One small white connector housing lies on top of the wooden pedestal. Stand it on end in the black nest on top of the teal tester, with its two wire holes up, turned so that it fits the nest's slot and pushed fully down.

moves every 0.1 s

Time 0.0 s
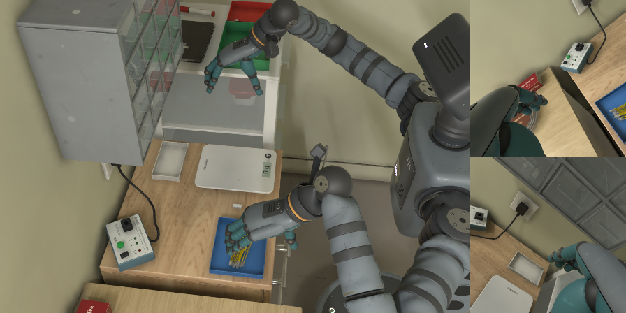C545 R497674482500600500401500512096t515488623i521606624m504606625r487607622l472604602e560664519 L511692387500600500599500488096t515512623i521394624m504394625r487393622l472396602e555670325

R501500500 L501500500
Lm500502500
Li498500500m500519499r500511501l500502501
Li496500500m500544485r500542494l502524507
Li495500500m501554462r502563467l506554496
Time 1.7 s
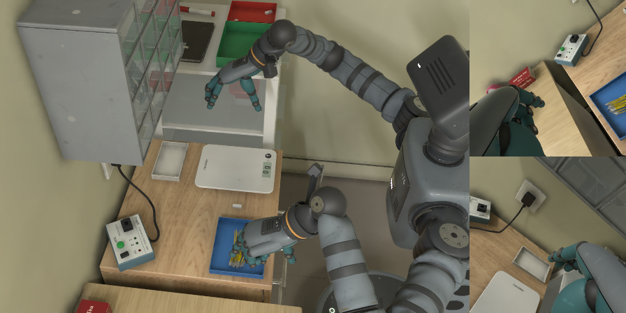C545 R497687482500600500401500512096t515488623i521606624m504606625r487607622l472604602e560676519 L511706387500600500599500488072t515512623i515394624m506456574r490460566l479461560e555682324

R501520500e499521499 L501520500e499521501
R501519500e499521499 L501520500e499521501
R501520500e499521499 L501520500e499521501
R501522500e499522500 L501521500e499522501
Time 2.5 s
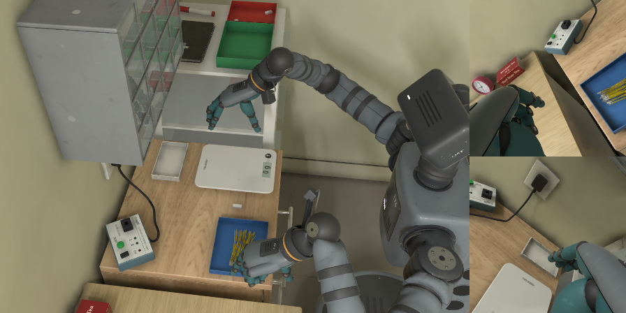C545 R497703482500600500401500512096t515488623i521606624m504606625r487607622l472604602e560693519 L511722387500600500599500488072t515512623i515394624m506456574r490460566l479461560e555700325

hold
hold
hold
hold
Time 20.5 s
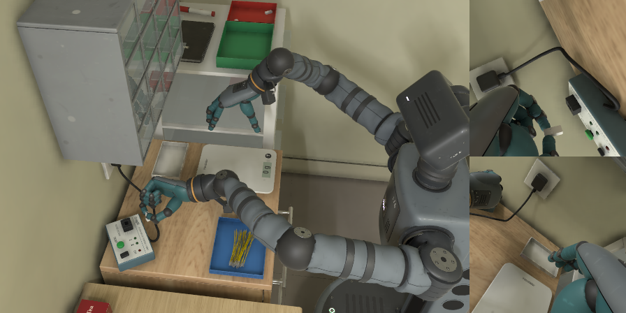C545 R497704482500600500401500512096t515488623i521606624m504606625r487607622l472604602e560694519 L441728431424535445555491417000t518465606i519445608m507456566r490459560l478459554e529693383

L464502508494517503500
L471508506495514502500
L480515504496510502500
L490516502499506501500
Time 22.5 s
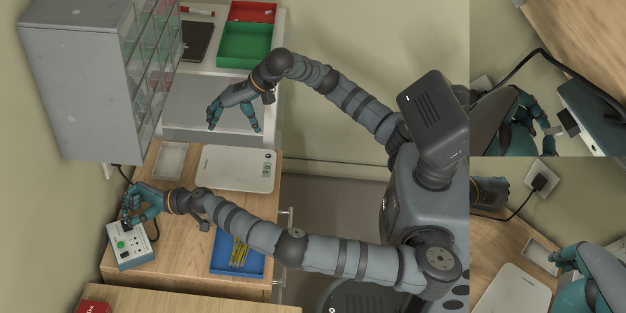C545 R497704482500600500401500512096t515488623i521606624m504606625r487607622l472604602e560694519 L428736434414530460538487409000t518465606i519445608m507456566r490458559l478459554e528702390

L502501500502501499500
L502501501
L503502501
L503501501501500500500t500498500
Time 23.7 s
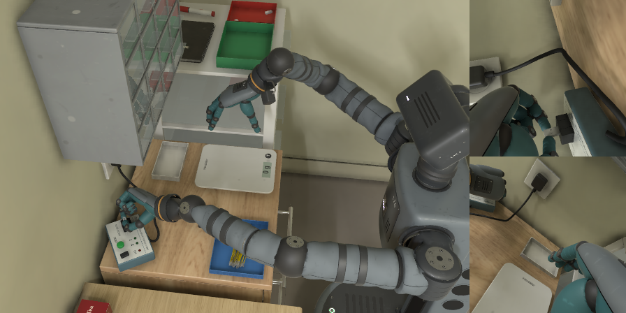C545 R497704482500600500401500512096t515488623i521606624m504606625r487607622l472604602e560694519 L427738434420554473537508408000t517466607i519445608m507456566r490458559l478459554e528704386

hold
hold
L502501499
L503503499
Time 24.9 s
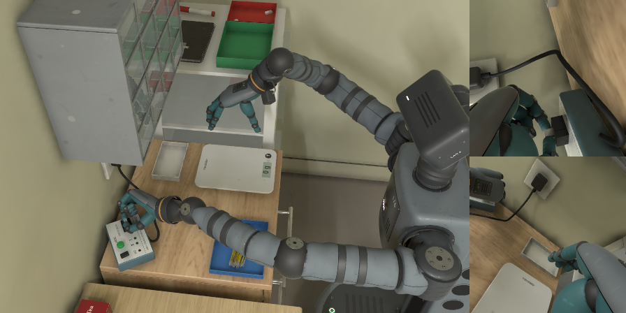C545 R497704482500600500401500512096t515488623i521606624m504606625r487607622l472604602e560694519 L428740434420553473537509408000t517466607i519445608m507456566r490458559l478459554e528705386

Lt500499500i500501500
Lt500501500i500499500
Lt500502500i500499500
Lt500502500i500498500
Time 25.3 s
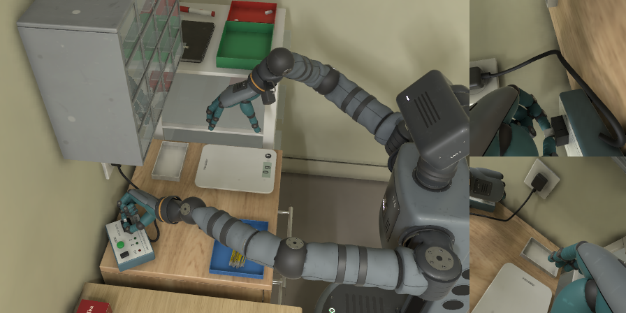C545 R497704482500600500401500512096t515488623i521606624m504606625r487607622l472604602e560694519 L428740434420553473537508408003t517468607i519444608m507456566r490458559l478459554e528705386

Lt500503500i500498499
Lt500505500i500496499
Lt500504500i500497500
hold
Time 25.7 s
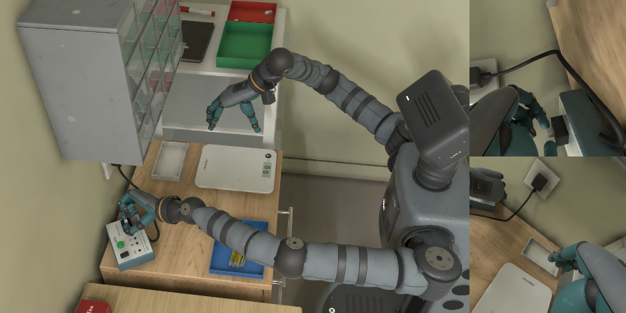C545 R497704482500600500401500512096t515488623i521606624m504606625r487607622l472604602e560694519 L427740434420553473537508408009t517472607i519440608m507456566r490458559l478459554e528705386

hold
hold
L502498499
L502496499t501500500
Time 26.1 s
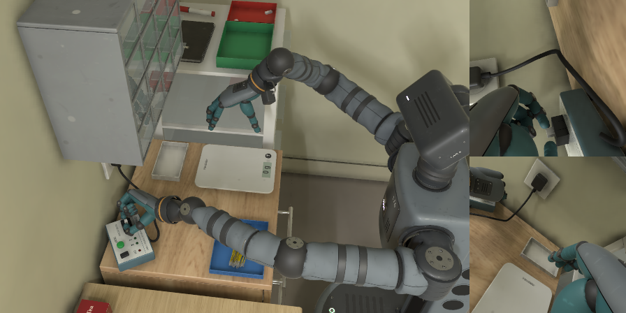C545 R497704482500600500401500512096t515488623i521606624m504606625r487607622l472604602e560694519 L427739434420553473537508408010t517473607i519440608m507456566r490458559l478459554e528705386

L503494499t500498500i499498500m500500502r500500502l500500501
L504493498t500497500m500500505r500501504l501502503
L505494493t500497500i499498500m500500506r500501505
L506497490m499500505r500501504l501501503e499495489
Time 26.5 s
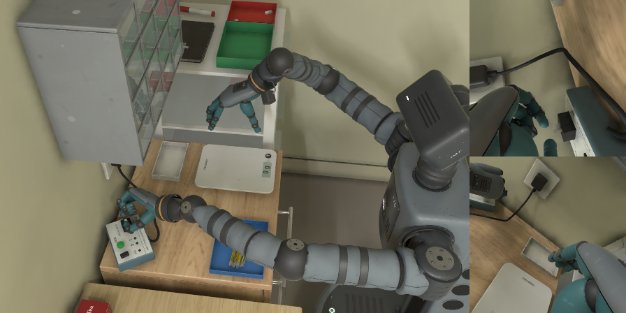C545 R497704482500600500401500512096t515488623i521606624m504606625r487607622l472604602e560694519 L428737432420553473537509408008t517470607i518438608m507456572r490459563l479461557e528703384

L505500491l500500502e501495491
L505501494r500500502e499500495
L504502496m500500501l500500501e499503498
L503504498l500500501
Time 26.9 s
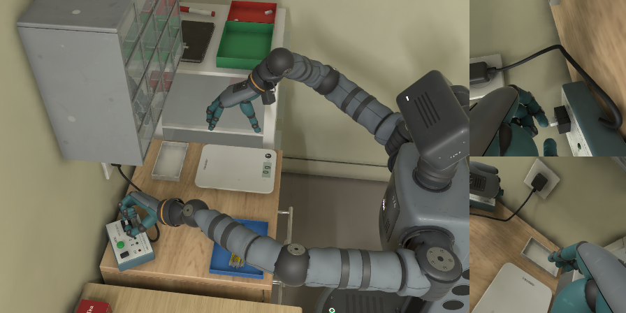C545 R497704482500600500401500512096t515488623i521606624m504606625r487607622l472604602e560694519 L429738430420553473537509408007t517469607i518437608m506457574r490460566l479461559e528702380

hold
hold
L502494499t500503500i500497500
L504488498t499508500i499492500
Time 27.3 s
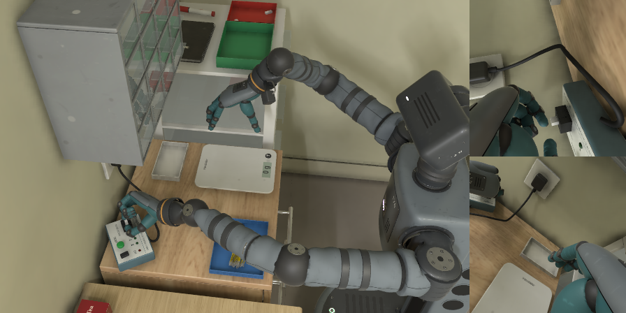C545 R497704482500600500401500512096t515488623i521606624m504606625r487607622l472604602e560694519 L429736430420553473537508408010t517471607i518435608m506456574r490460566l479461559e528701380

L511481496t499510499i498489499
L519478494t499508500
L527476491i500496500
L532478489t500502500i500499500
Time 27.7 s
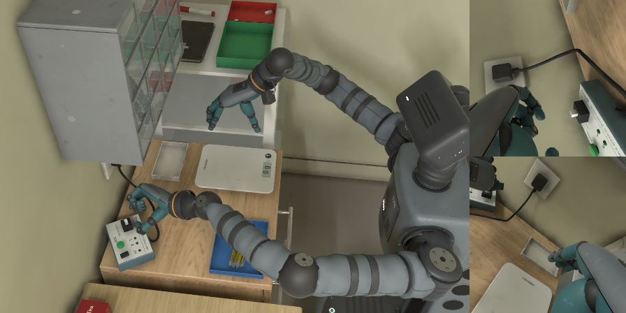C545 R497704482500600500401500512096t515488623i521606624m504606625r487607622l472604602e560694519 L438727428420553473537509407024t516480607i516426607m506456574r490460566l479461559e529695370

L530481490
L523486492e506487484
L512493496
L504498498
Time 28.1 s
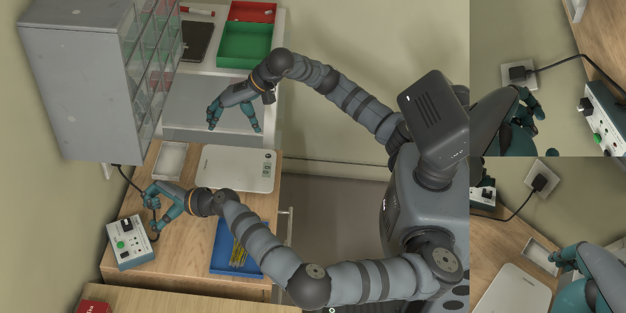C545 R497704482500600500401500512096t515488623i521606624m504606625r487607622l472604602e560694519 L446722425420553473537509407025t516481606i517426607m506456574r490460566l479461559e532690361

hold
hold
hold
hold
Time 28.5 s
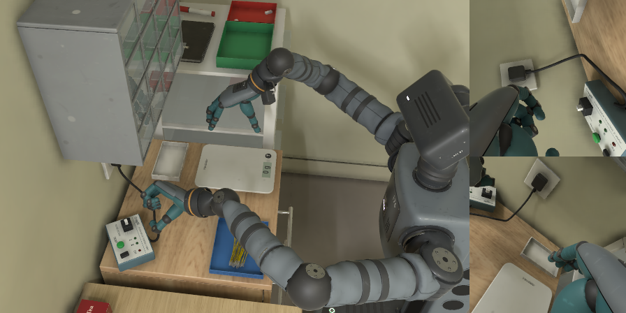C545 R497704482500600500401500512096t515488623i521606624m504606625r487607622l472604602e560694519 L446722425420553473537509408025t516481606i517426607m506456574r490460566l479461559e532689361

L501500500
L500500501
hold
hold
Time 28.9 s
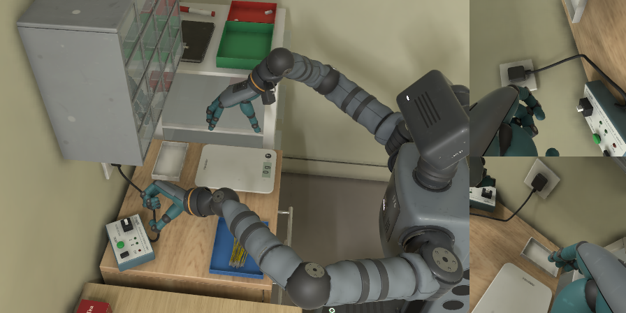C545 R497704482500600500401500512096t515488623i521606624m504606625r487607622l472604602e560694519 L446722425420553473537509408025t516481606i517426607m506456574r490460566l479461559e532690362

hold
hold
hold
hold
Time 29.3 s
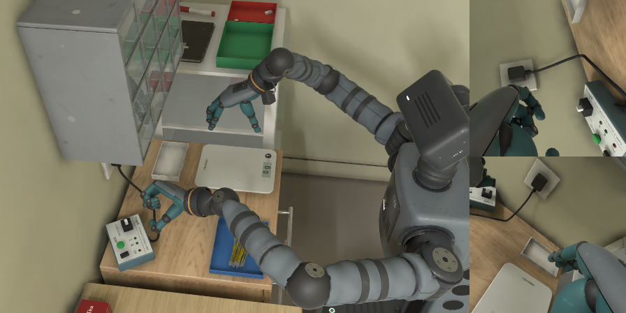C545 R497704482500600500401500512096t515488623i521606624m504606625r487607622l472604602e560694519 L446722425420553473537509408025t516481606i517426607m506456574r490460566l479461559e532690362

hold
hold
hold
hold
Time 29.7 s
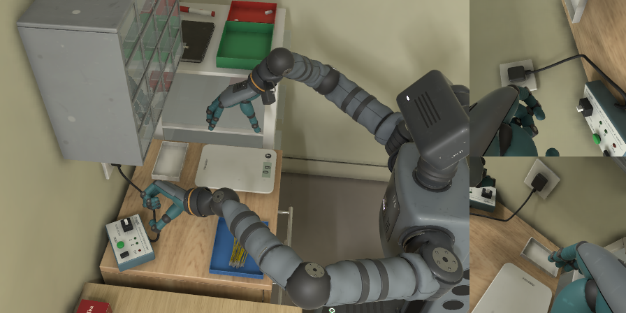C545 R497704482500600500401500512096t515488623i521606624m504606625r487607622l472604602e560694519 L446722425420553473537509408025t516481606i517426607m506456574r490460566l479461559e532690362

hold
hold
hold
hold
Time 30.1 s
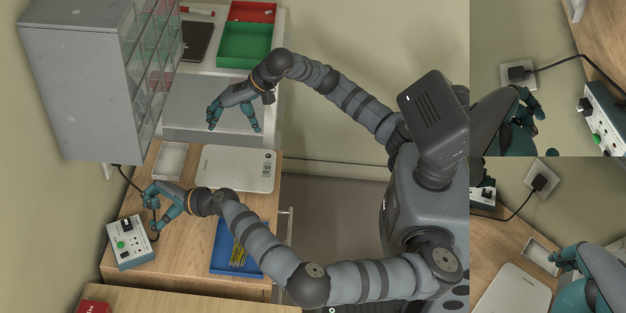C545 R497704482500600500401500512096t515488623i521606624m504606625r487607622l472604602e560694519 L446722425420553473537509408025t516481606i517426607m506456574r490460566l479461559e532690362

done
